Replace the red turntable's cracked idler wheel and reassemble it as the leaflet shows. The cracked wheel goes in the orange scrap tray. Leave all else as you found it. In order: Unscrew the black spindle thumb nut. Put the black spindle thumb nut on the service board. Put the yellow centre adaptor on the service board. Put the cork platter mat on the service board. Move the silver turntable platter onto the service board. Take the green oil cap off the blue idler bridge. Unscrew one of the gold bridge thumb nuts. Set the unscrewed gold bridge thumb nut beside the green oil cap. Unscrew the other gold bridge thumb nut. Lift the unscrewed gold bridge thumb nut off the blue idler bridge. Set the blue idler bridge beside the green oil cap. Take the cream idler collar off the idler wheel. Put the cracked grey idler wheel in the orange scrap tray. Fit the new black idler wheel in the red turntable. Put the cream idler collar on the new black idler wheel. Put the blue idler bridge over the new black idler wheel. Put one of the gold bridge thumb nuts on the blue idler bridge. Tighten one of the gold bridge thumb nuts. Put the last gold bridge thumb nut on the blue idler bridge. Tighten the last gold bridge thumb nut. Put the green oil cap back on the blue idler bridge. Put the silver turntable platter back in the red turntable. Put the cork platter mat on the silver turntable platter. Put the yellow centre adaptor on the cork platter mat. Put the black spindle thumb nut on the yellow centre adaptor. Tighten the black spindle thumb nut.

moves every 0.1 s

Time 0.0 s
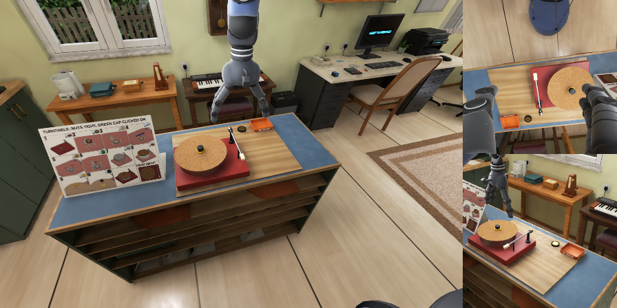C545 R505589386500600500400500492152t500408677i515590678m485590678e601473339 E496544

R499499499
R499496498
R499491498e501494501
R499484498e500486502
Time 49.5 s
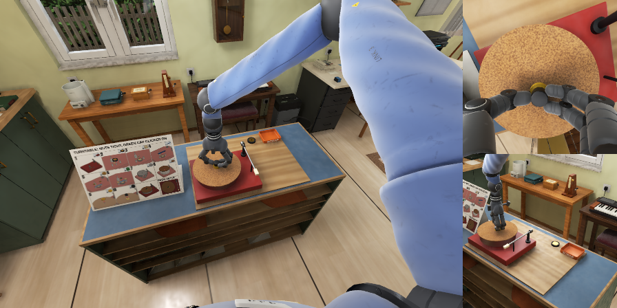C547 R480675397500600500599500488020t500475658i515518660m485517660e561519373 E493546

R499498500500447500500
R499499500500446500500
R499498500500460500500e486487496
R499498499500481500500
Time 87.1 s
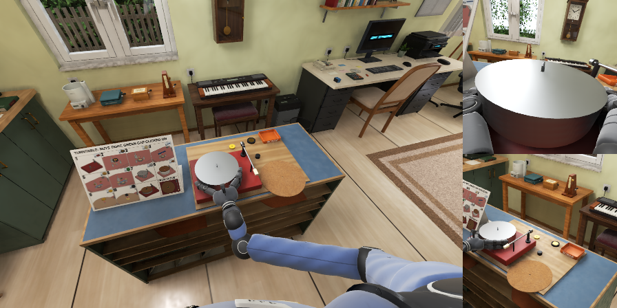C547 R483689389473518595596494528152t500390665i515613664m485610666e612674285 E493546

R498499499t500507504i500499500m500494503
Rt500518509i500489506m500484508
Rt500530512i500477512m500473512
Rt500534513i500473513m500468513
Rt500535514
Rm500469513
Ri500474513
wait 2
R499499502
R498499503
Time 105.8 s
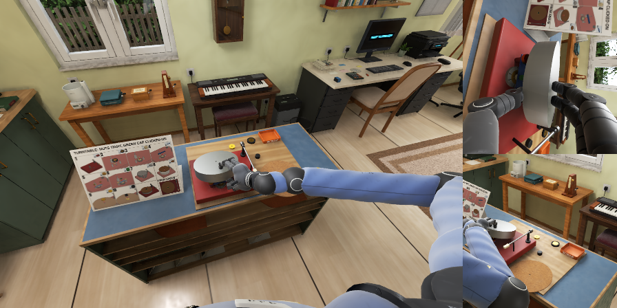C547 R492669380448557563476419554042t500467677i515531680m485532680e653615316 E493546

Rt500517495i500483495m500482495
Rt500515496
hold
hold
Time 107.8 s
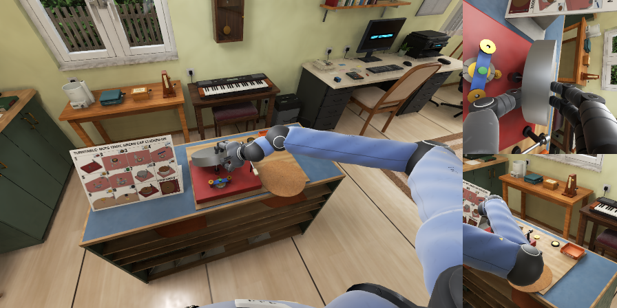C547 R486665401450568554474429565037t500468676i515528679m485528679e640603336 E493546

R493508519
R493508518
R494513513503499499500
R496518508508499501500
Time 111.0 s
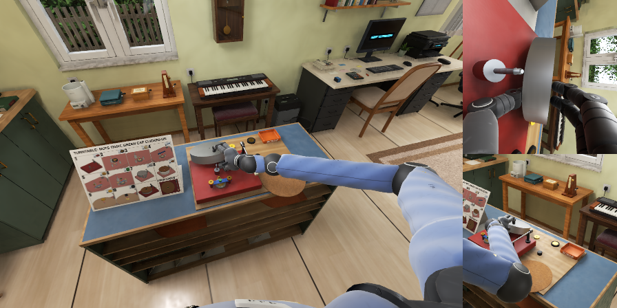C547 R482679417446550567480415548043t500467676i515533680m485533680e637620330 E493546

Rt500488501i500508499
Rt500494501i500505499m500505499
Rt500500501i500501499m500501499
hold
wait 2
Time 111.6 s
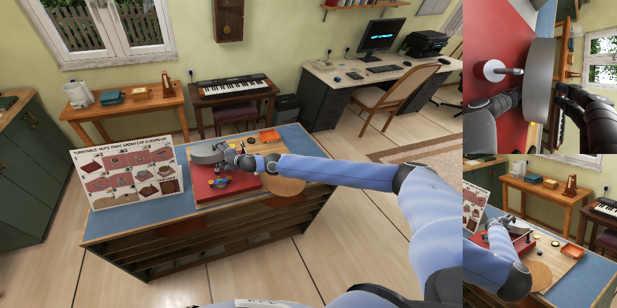C547 R482679417446551567480415548056t500460677i515539678m485539678e637620330 E493546

R501498497499500498500
R503497495498500497500
R506495492
R508493490499500499500
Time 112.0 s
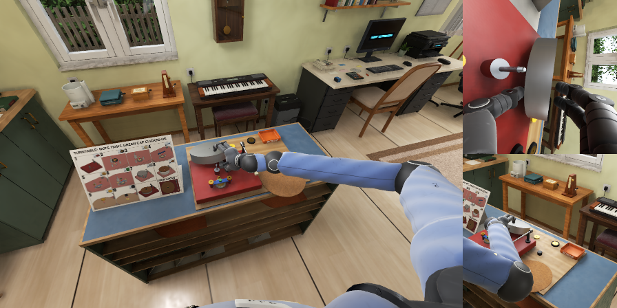C547 R484678414447553566477416550056t500460677i515539678m485539678e638618330 E493546

R509491488
R508488489
R508483492
R509477495500499499500e513483499
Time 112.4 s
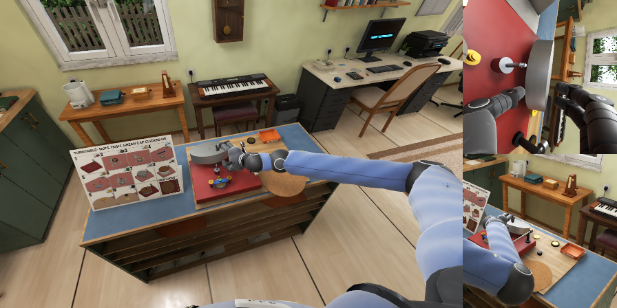C547 R488673411447554566477416550056t500460677i515539678m485539678e642615327 E493546

R509475494503495494500e512476503
R507477490505490487500
R506482487508483479500
R504486484511476473500
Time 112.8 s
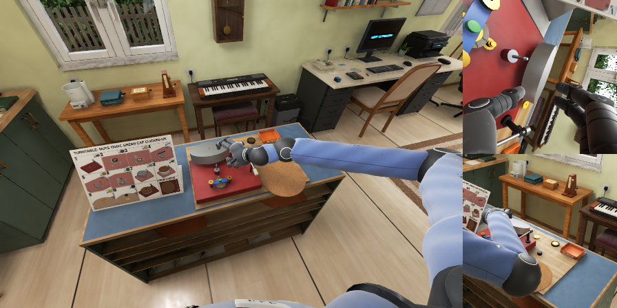C547 R491665407448558563457419539056t500460677i515539678m485539678e646605330 E493546

R503489482512473470500
R503491481512472470500e495466519
R503491481512470471500e495466518
R502492481511469472500e493468518
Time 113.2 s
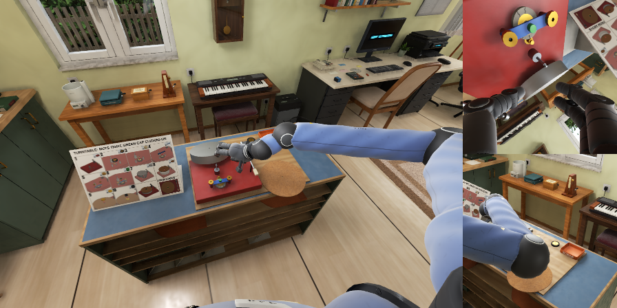C547 R493661399451569553416446493056t500460677i515539678m485539678e645592337 E493546

R501493481510468473500e490471518
R499494481510467474500e488472518
R497496482510466475500e486475518
R496498483509466476500e483476519
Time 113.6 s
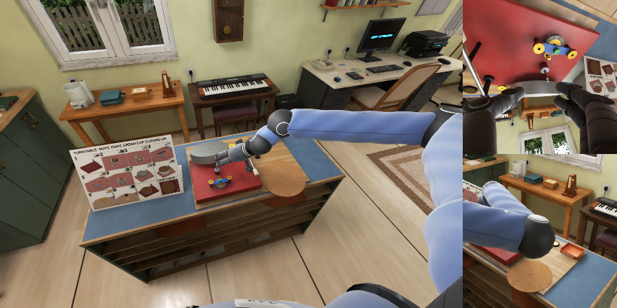C547 R493660392455578544416478451056t500460677i515539678m485539678e641581344 E493546

R494499485506467476500
R493499488505467475500
R492501489503468475500
R491501489502468476500
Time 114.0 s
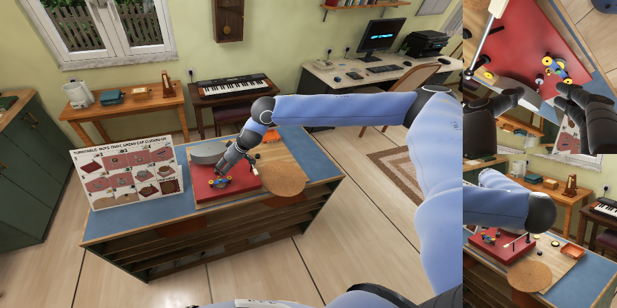C547 R491661386467589530451511413056t500460677i515539678m485539678e629571355 E493546

R490502490500466478500e457473527
R490503490499465479500
R490504491498466480500
R488505490496465482500
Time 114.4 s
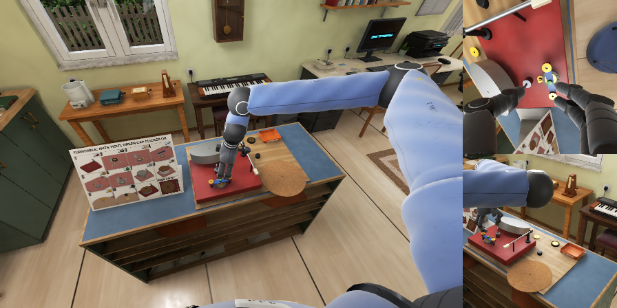C547 R488663382482597516504517402056t500460677i515539678m485539678e611561365 E493546

R487505490494464483500
R487506491494465485500e452484517
R488505492494469488500
R490503493494476491500e460465510
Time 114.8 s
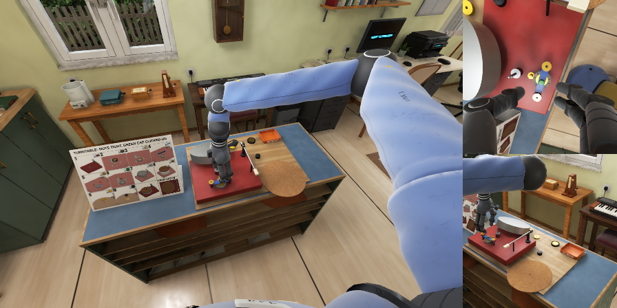C547 R484666378497600502551503414056t500460677i515539678m485539678e593555372 E493546

R495502495496486494500e472469506
Re489484502
hold
R500497500
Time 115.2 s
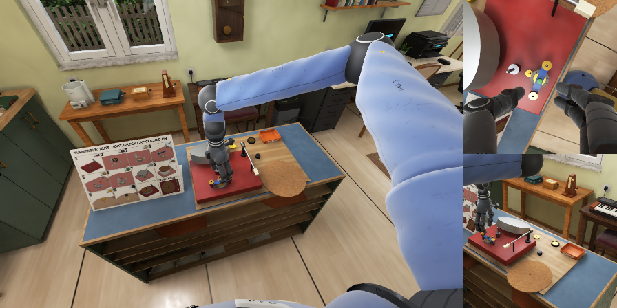C547 R484666378500600500558500419056t500460677i515539678m485539678e586546374 E493546

hold
hold
R497499499
hold
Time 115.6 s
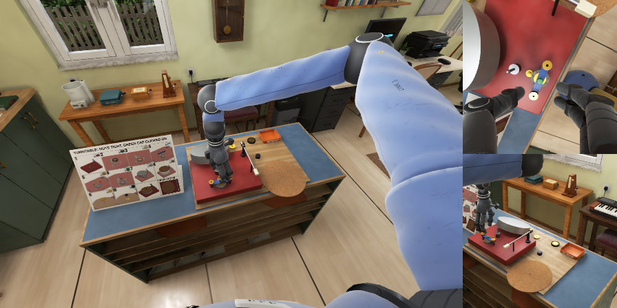C547 R483666378500600500558500419056t500460677i515539678m485539678e585546374 E493546

hold
hold
Rt500497501i500502501m500502501
Rt500485504i500515504m500515503
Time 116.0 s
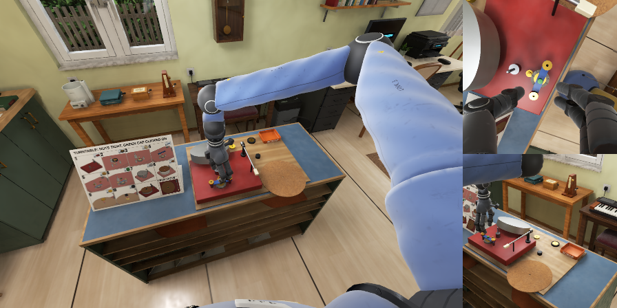C547 R483666378500600500558500419060t500458677i515540679m485540679e585546374 E493546

Rt500471505i500530504m500528504
Rt500459501i500543500m500542500
Rt500466496i500532497m500537496
Ri500522495
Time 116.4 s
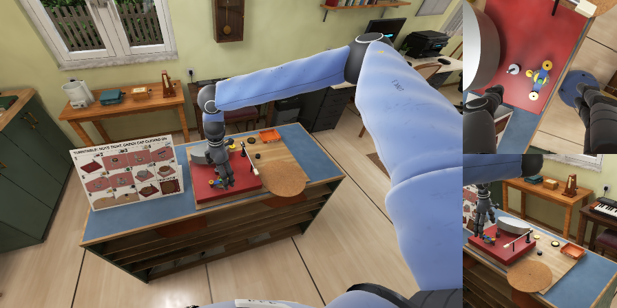C547 R483666378500600500558500419146t500415679i515583680m485585680e585546374 E493546

Rt500488496i500510497
hold
Rt500497499
R499499499t500510500i500491500m500491500
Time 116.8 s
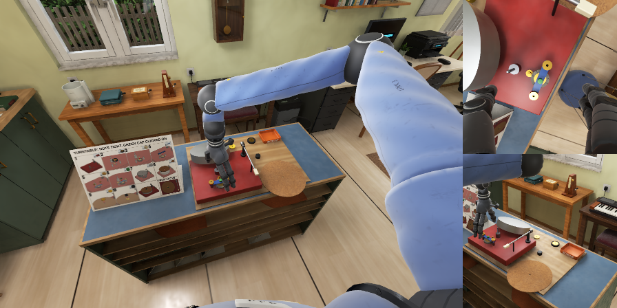C547 R483666378500600500558500419152t500408676i515590678m485590678e585546374 E493546

R499501499t500513500i500488500m500488500e499495500
R499503499t500512500i500489500m500488500e497491500
R499503499t500509500i500489500m500489500e496490500
R499504498t500507500i500489500m500489500e498494500
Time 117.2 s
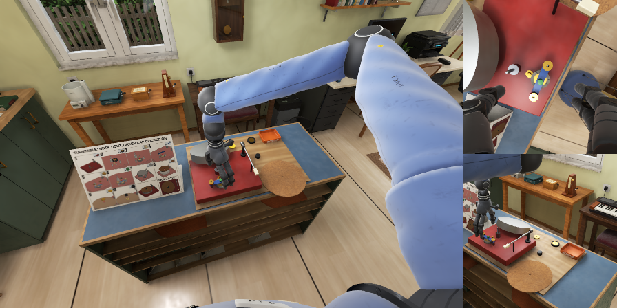C547 R483668378500600500558500419127t500424677i515574678m485573678e583543374 E493546

R499503499t500506500i500489500m500489500
R499504499t500506500i500489500m500489500
R499504499t500507500i500489500m500489500
R499505498t500507500i500489500m500489500
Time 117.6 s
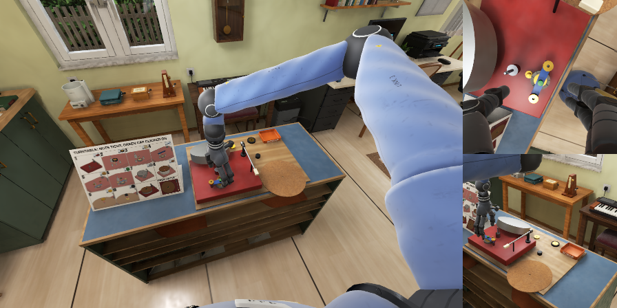C547 R483670378500600500558500419105t500432677i515560678m485559678e583542374 E493546

R499504498t500508500i500489500m500488500
R499504499t500509500i500489500m500488499
R499504499t500509499i500488495m500488493
R499505499t500509499i500488490m500488487
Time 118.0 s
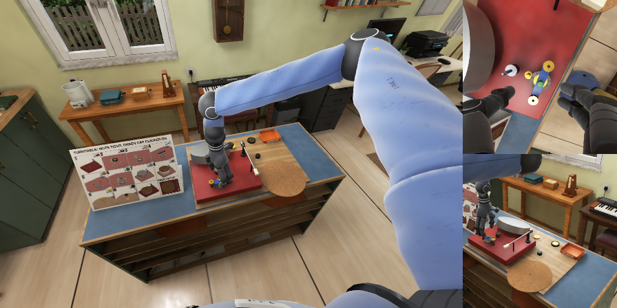C547 R483672378500600500558500419083t500441677i515547677m485545676e582544374 E493546

R499504499t500509500i500487483m500488484
R499504499t500510498i500489487m500489489
R499504498t500512491i500490493m500490495
R499504498t500512486i500490498m500490499
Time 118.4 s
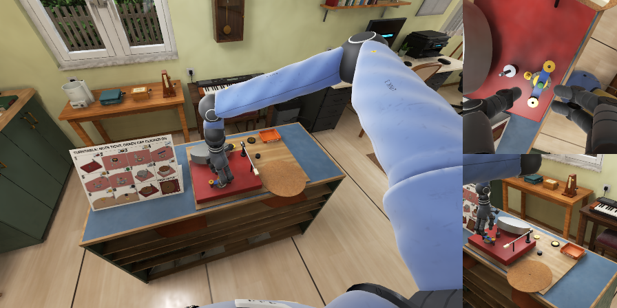C547 R483675378500600500558500419050t500457671i515530661m485529661e582546374 E493546

R499503499t500512485i500494499m500494499
R499502499t500510490i500494499m500494499
Rt500508496i500495500
Rt500506499i500496500
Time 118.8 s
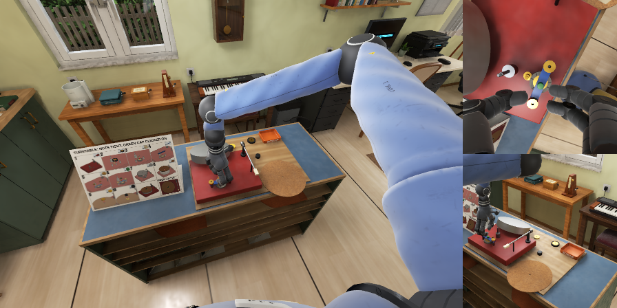C547 R483676378500600500558500419030t500469658i515523660m485522660e582547374 E493546

Rt500505500m500499500
Rt500507500
Rt500504499i500499499m500499499
Rt500502500i500500499m500500501
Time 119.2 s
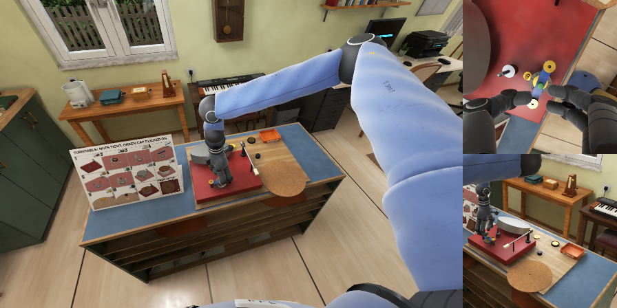C547 R483676378500600500558500419023t500476658i515521660m485522659e582547374 E493546

R500499499t500501499i500498499m500498499
Rt500504499i500496499m500496499
R500498499t500501500i500500501m500499500
Rt500500501i500502501m500502501
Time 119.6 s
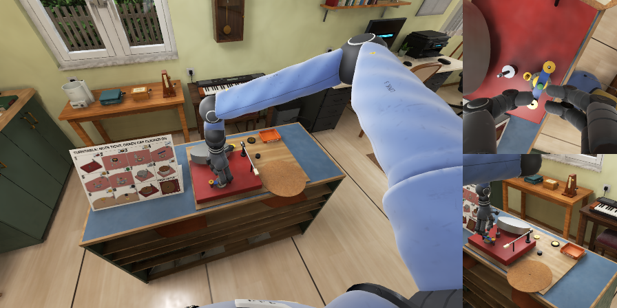C547 R483675378500600500558500419019t500478657i515520660m485519659e582547374 E493546

hold
R499501499
R499510498500499500500
R498519498500498500500
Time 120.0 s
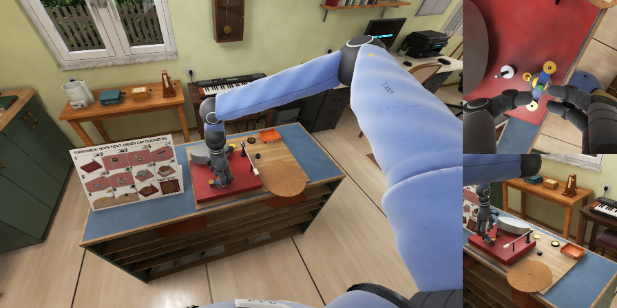C547 R483678378500600499559499419022t500477658i515522660m485522660e582548374 E493546

R498520498
R499516499
R500508499
hold
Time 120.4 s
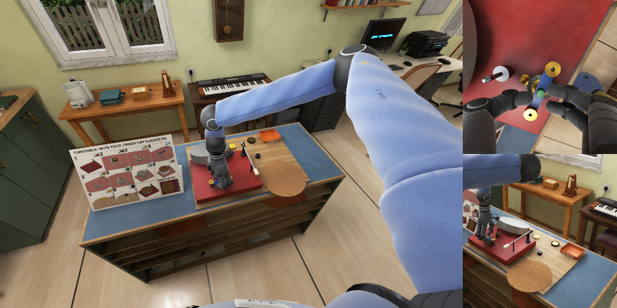C547 R483684377500600499559499420022t500477658i515522660m485522660e581553375 E493546

hold
Rt500504500i500496500m500496500
R499499499t500505500i500495500m500495500
Ri500495500m500495500
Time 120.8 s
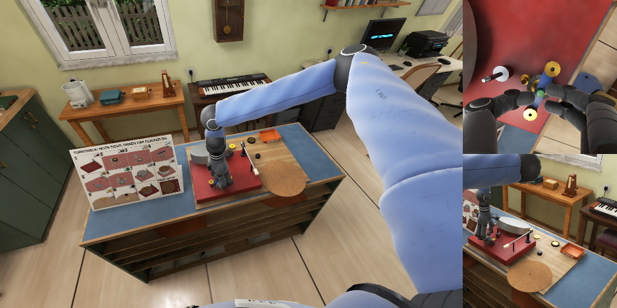C547 R483684378500600500559500420014t500481658i515518660m485518660e581553375 E493546

Rt500503500i500495500m500495500
Rt500503500i500495500m500495500
Rt500503500i500495500m500495500
Rt500503500i500501500m500495500
